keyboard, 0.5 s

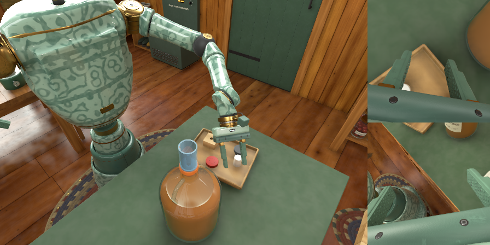R -439 342 324, 71 66 26, 31 4 -95, 110. L 138 582 423, 10 73 -68, -99 1 -15, 51. Base. Camera 662, -3 68 73, 100 5 0

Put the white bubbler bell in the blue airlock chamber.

L> d12 r6 w31 q3
